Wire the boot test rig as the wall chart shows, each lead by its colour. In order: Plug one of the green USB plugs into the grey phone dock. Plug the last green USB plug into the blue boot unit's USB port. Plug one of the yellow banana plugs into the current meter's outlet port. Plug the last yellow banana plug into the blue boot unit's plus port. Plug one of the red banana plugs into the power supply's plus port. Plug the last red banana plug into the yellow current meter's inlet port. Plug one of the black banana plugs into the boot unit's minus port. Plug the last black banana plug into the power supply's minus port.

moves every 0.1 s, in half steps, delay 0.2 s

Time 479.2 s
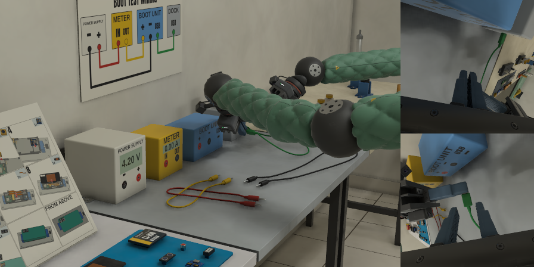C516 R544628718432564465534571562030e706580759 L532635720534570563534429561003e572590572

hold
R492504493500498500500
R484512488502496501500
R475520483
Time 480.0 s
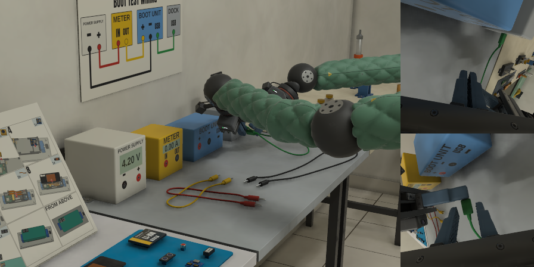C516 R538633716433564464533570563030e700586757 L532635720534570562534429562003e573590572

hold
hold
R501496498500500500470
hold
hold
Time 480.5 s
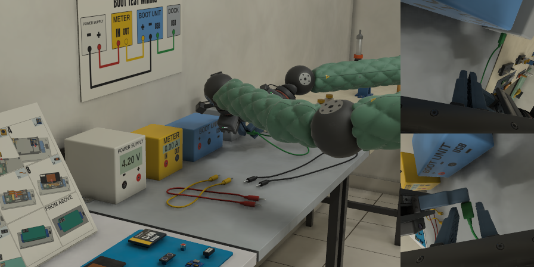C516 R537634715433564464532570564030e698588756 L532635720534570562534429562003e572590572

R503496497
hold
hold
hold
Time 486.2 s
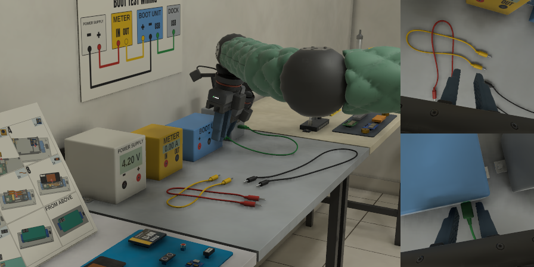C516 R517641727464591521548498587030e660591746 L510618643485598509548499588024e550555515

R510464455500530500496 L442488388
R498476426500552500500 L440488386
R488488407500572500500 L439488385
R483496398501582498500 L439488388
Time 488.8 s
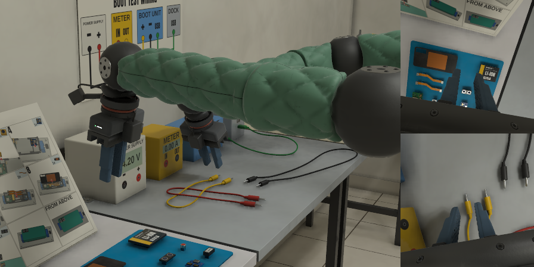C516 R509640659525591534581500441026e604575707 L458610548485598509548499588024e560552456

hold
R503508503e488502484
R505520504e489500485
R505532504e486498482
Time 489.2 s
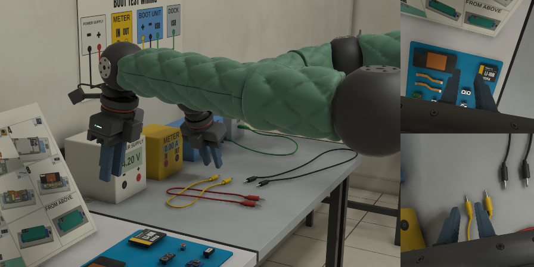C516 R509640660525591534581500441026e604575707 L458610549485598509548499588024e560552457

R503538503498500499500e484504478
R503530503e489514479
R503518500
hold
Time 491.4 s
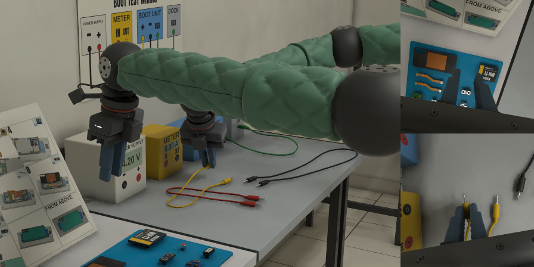C516 R506641662513591540596499471011e604567710 L458610549485598509548499588024e560552457

R488496511499412502500
R489494512500412500500
R488494511500416500500
R487496512500424500500 L503496500
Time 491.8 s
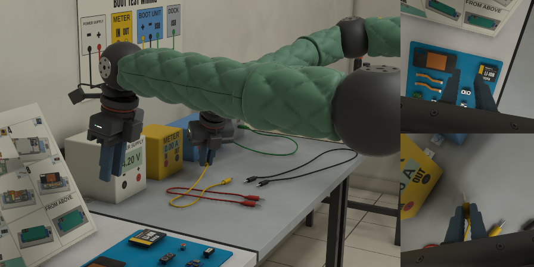C516 R503641665485591539593500536011e611562718 L458610549485598509548499588024e560552457

R485498514500436500500
R477498517499456502500
R470498519499472502500
R471498515500486500500
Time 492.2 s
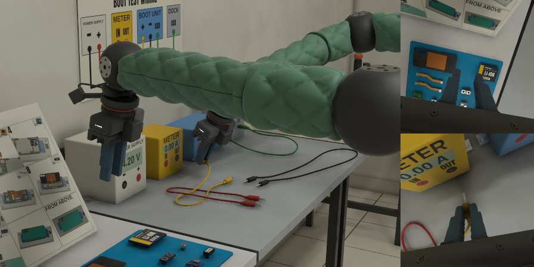C516 R500640667467591526560499580011e618560726 L458609549485598509548499588024e560552457

R479498511
R492498506
R499496502500500500500
hold
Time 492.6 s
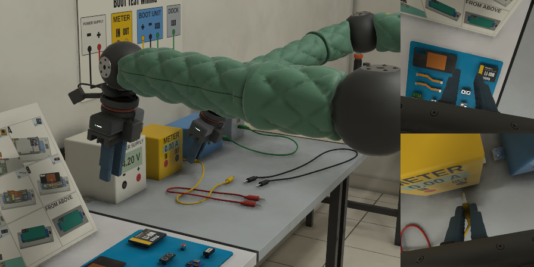C516 R494641671464591521549500587011e619560726 L458610549485599509548499588024e560552457

hold
hold
R503498500
hold
R503498497
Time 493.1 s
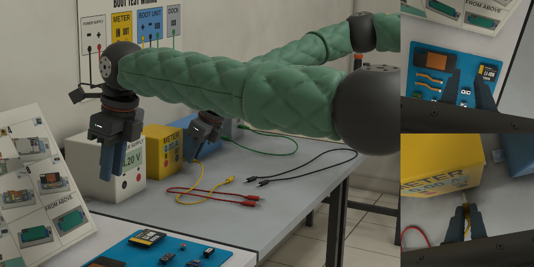C516 R494641671464591521549499587011e619560726 L458609549485598509548499588024e560552457

hold
hold
hold
R500496503
R498496506498498499500
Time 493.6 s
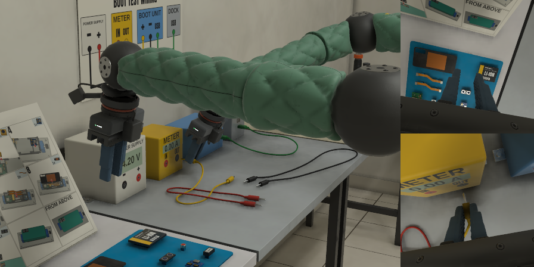C516 R494641671464591521549499587011e618560726 L458609549485598509548499588024e560552457

R495494506
R493494508
R492496506
R492498506
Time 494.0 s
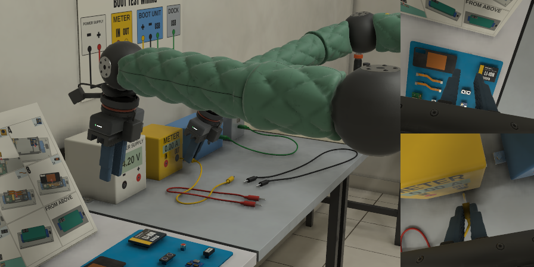C516 R493641672464591520548500588011e618560726 L458609549485598509548499588024e560552457

R493498505
R493496505
R493496505
R493496505
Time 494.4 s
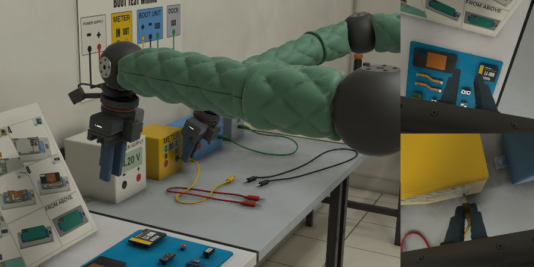C516 R491641673464591520548500587011e618561725 L458610549485598509548499588024e560552457

R492496506
R492496506
R492496506
R491496508
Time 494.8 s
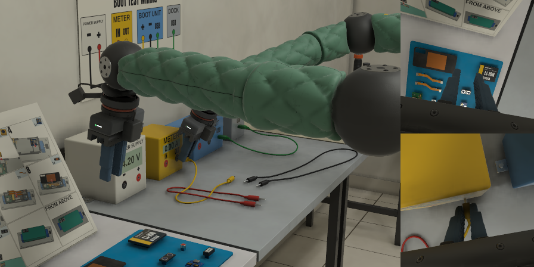C516 R489641674464591520548500587011e617561724 L458609549485598509548499588024e560552457

R488496508
R486496509500500503500
R491496508
R491496508
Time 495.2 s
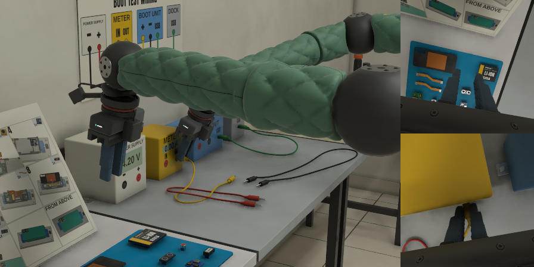C516 R488641675465592520548500587011e616561724 L458609548485598509548499588024e560552457

hold
hold
R496496505
R500496503
R503496500
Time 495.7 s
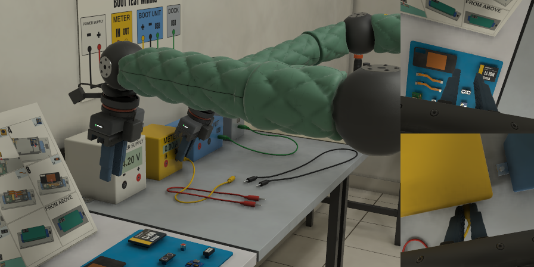C516 R488641675465592519548500588011e616561723 L458609549485598509548499588024e559552457

R506496500500500503515
hold
hold
hold
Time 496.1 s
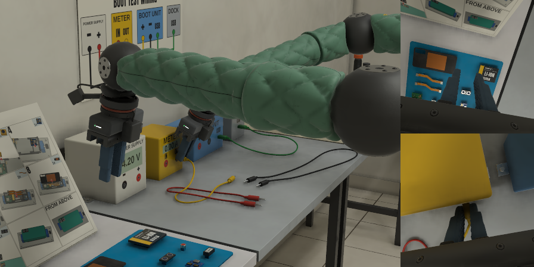C516 R488641675464591519548501588021e616561724 L457610549485599509548499588024e559552457

R503494500
R507482495
R515470492500504500500
R525464487500518500500
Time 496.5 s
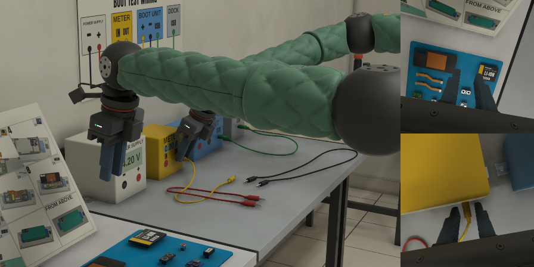C516 R488640675464591520548501588026e617561724 L458609549485598509548499588024e560552457

R534466482500536500500
R543478479501560498500e470496471
R547494477501580498500e459504459
R547500474500590500500
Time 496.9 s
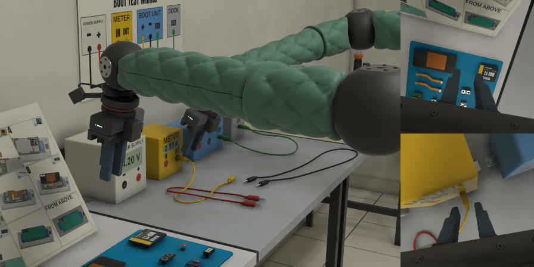C516 R494634671468591526564501577026e617558725 L458609549485598509548499588024e560552457

R549502474500592500500
R551502475503592500500
R551502475503590500500
R549502474501584498500
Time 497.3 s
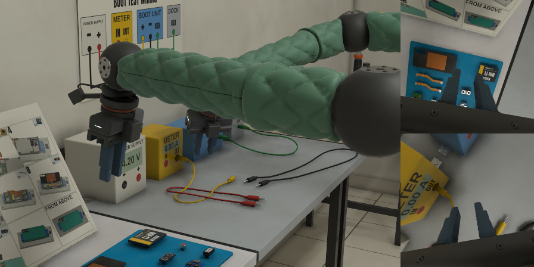C516 R504634666491591540598500522026e611559719 L458610549485599509548499588024e559552457

R547504477500572500500
R550514477500554500500e487524481
R550520477500534500500e489498488
R537518482500516500500e491496489
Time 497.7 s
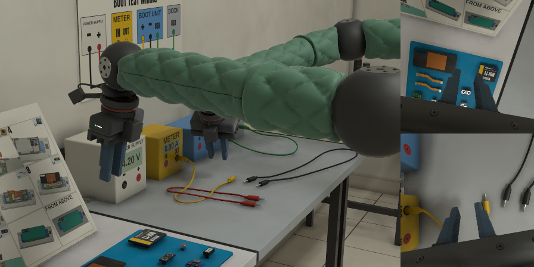C516 R514636661515591540594500465026e607564714 L458610549485598509548499588024e560552457

R526512488e492506491
R515506495
hold
hold
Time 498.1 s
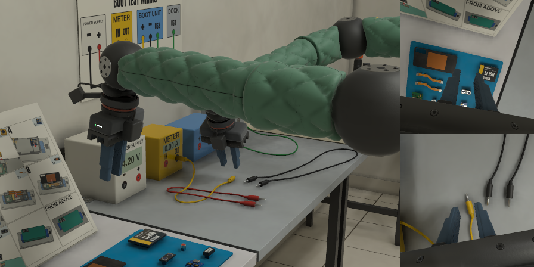C516 R521639657519591538589500455026e608563714 L458609548485598509548499588024e560552456

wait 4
R502496501
hold
hold
hold
R503510503500496500500
R503522503500492500500
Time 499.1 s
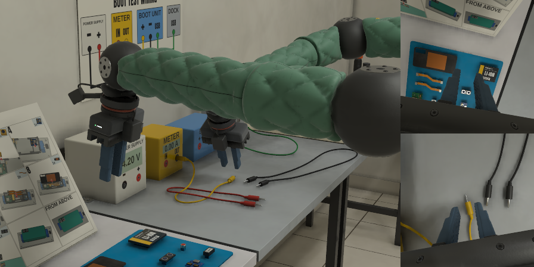C516 R521640658519591538589500455026e608563715 L458610548485598509548499588024e560552457

R503534503500494500500
R502536501499496502500
R503530500
R504518501500498500500
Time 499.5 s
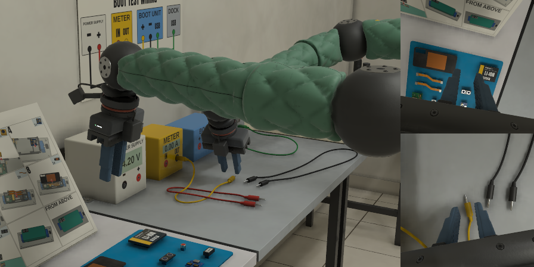C516 R521644658518590539591500458026e608565714 L458609548485598509548499588024e560552457

R503506500
R502500501
hold
R502498501500500500474
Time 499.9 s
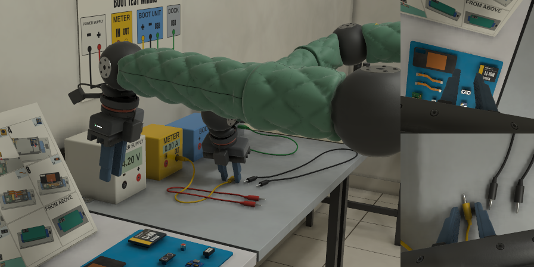C516 R521649658517591539592500460026e608567714 L458610549485598509548499588024e560552457

hold
hold
R503496500
hold
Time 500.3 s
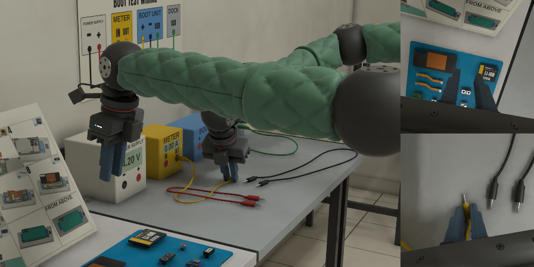C516 R521649658517591539592500460011e608567714 L458610548485598509548499588024e560552457

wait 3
R502482504
R499464510500498500500
R496446523500486500500
R495440536500468500500
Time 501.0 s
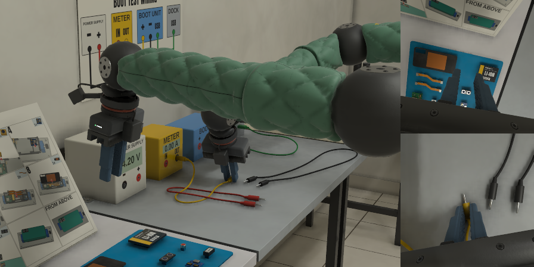C516 R521648658517591539592500460010e608567714 L458610548485598509548499588024e560552457

R492448552499444502500
R491464562500424500500
R489476567500414500500
R489482567500412500500
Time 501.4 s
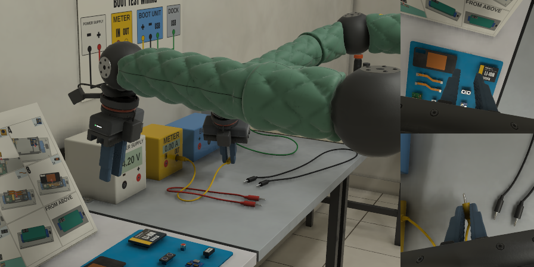C516 R519638665507591541598500483010e613559720 L458610549485598509548499588024e560552457

R489490567500410500500
R490496566500410500500e564490551
R489502565500416500500e560492544
R484508561499426502500
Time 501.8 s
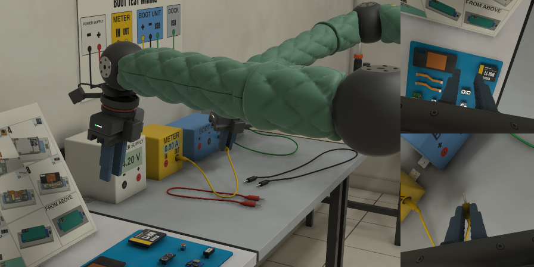C516 R516634679481591538589500545010e626554733 L458609549485598509548499588024e560552457

R478518555500448500500
R473524548500470500500
R478524534500486500500
R486516519
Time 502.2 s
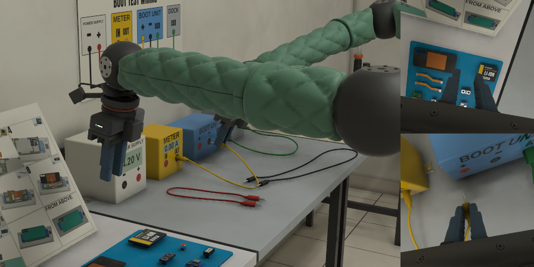C516 R513636693465591523554500584010e639553742 L458609549485598509548500588024e560552457

R495504506
hold
hold
hold
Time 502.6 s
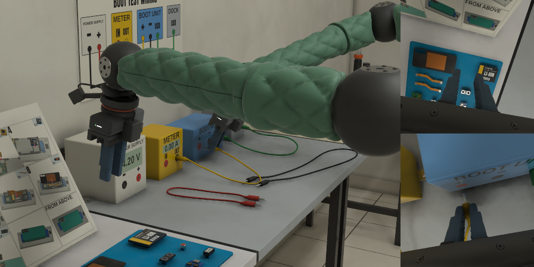C516 R509641698463591520549500587010e639555742 L458610549485599509548499588024e559552457

hold
hold
R500496497
R501496496
hold
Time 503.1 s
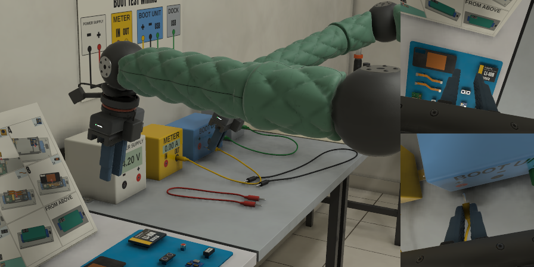C516 R509641698463591520549500587010e639555742 L458609549485599509548499588024e559552457

hold
R501496498
hold
R500496500
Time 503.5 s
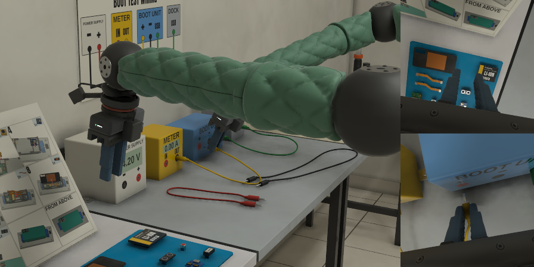C516 R509641698463591520549500587010e639555742 L458609549485599509548499588024e559552457

R497496503500498500500
R493496505
R493496505500500497500
R493496505
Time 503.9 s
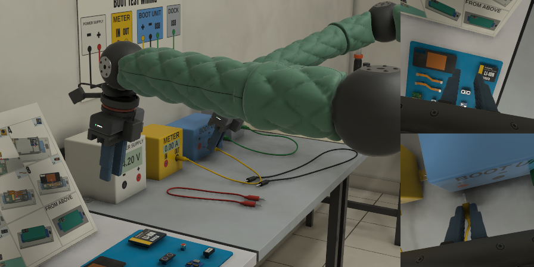C516 R509641698463591520549500587010e639555742 L458609549485599509548499588024e559552457

R493496505500500500500
R493496505
R493496505
R492496503
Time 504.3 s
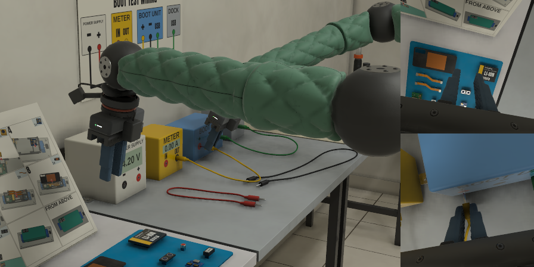C516 R507641699464591520548500587010e637555741 L458609549485599509548499588024e559552457

R490496505
R490496505
R490496505
R490496505
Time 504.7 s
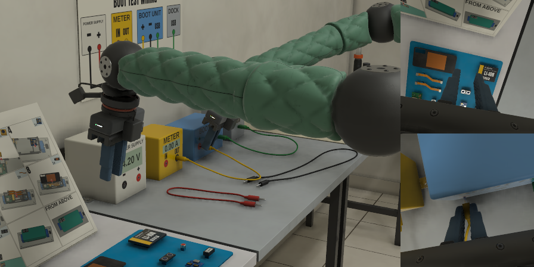C516 R505641701464591520549500587010e636555740 L458609549485598509548499588024e559552457

R488496505
R486496507
R486496507
R488496505
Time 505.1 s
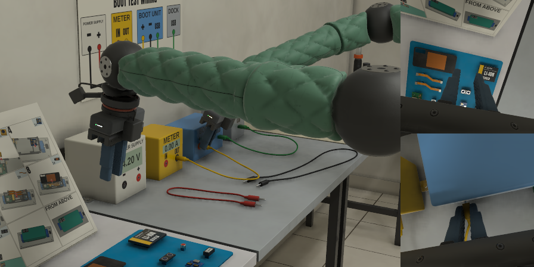C516 R503641701465592520548500587010e635555739 L458609549485598509548499588024e559552457

hold
hold
hold
R495496503 L509502508502488501500
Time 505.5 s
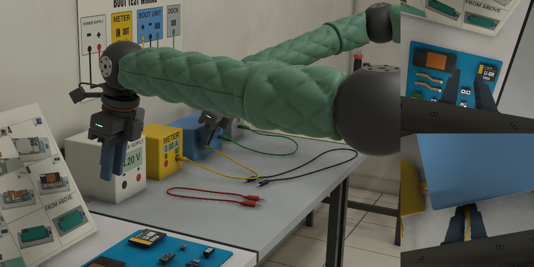C516 R503641702466592519549500587010e634555739 L458609549485598509548499587024e559552457

R500496500 L521504518500474503500
R503496497 L538510536500452506500
R503496497500500503516 L553512549500434506500
R504496495 L562518557500424506500
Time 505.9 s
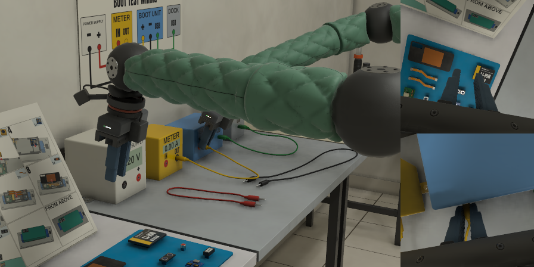C516 R503641702465591520549500587010e635555739 L460611552483598507536500593024e559553457

L562516560501420508500e483526546
R505488497 L563518561499416507500
R510478495 L565522562499414507500
R523462499 L568522565496410507500
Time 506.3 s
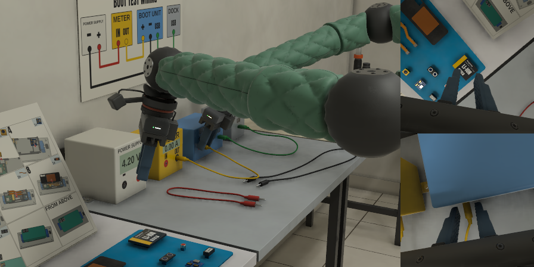C516 R503641701464591520549500587026e635555740 L473615564476597495480500598024e558554461

R540442512 L569522566495406506500
R561428530500500497500 L574522573495402506500
R577428549497500495500 L576522572493402505500
R582432558497500495500e570474535 L576524572492402503500e484520609
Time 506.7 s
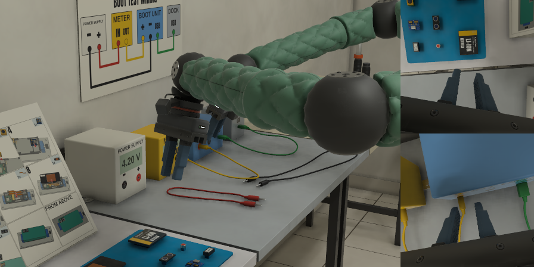C516 R509632703464591520549500587026e640552743 L487620579481596477423500564024e554557475

R585432564498500493500 L576526572490400502500e485474614
R583434563498500493500 L571522570492402501500e487450611
R583434563497500495500 L568520568493404499500e494474598
R586436565497500495500 L572524569493402496500e498522584
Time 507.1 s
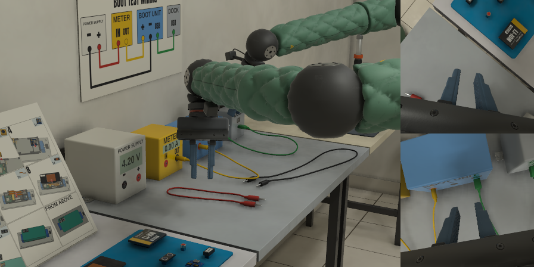C516 R526618716468593518549500587026e658546752 L503626595501593464400500497024e550558495

R582432564497500495500 L572522569493402496500
R582436561497500492500 L571526568494406495500
R582432564498500493500 L569526566495414493500
R582434561497500495500 L563526561497432495500
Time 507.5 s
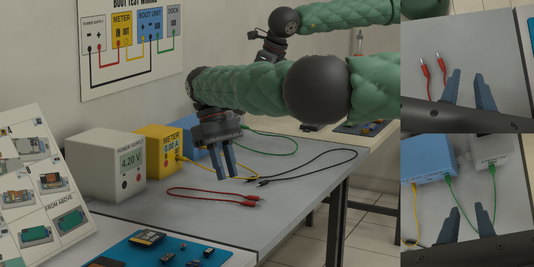C516 R544605730471595515548500588026e679543758 L518632610529591469427500432024e550557510

R580438560497500495500 L553526549497458497500
R569446552497500495500 L536520534500480500500
R555454543 L524516521
R540464530500500497500 L513510509
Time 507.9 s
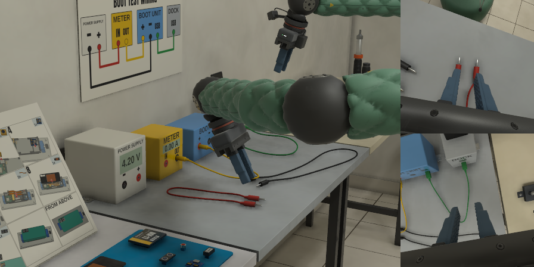C516 R561592744475596513548501588026e698544761 L530637622542589482461499408024e550566514

R528476517
R516486509500500497500 L501498498
hold
hold
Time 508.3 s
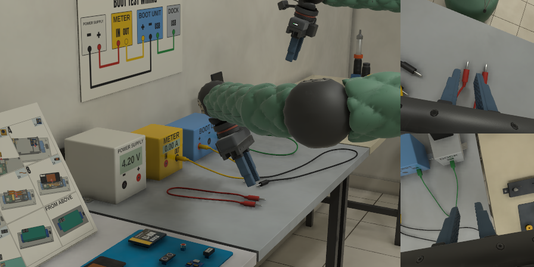C516 R569586750477596512548500588026e707544762 L533640625542589483463500407024e551568515

hold
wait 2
L502496494
L501498493
L500498494
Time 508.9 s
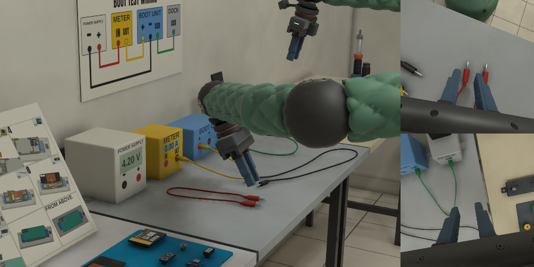C516 R569586751477597512548500588026e707544762 L533640625542589483463500407024e551568515

hold
hold
L504508498500496500500
L506520500500492500500
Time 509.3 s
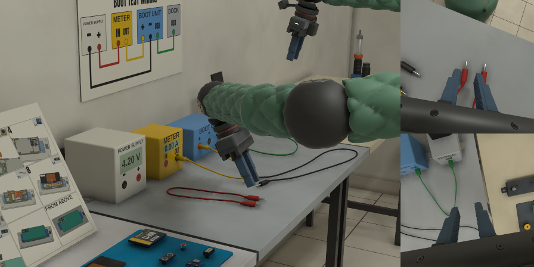C516 R569586750477597512548500588026e707544762 L532640624542589483463500407024e551568515

L504532498
L501536498500496500500
L503530500
L501518498
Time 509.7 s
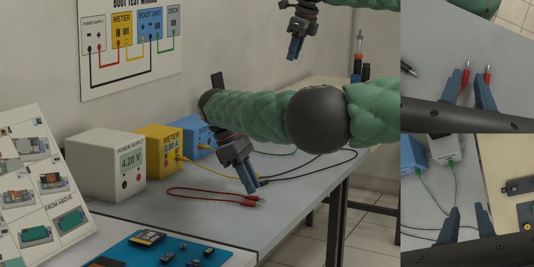C516 R569586750477597512548500588026e707544762 L533645624543589485467500406024e551571515

L501506498
hold
hold
L501496498502500501476
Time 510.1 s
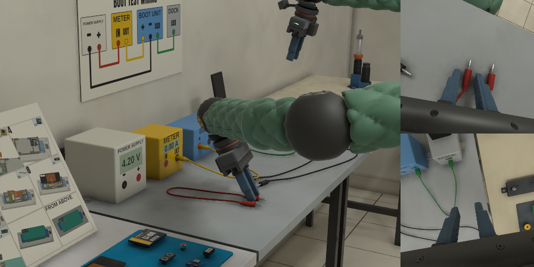C516 R569586750477597512548500588026e707544762 L533649624543589485467500405024e552574515

hold
hold
hold
hold
hold
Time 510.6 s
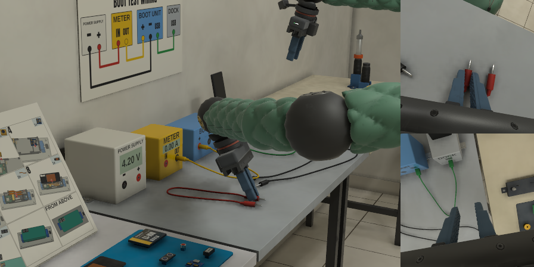C516 R569586750477597512548500588026e707544762 L533649625543589485467500405010e552574515

L497482497
L491466498500504500500
L479458500500520500500
L469460502500540500500
L458468503500568500500
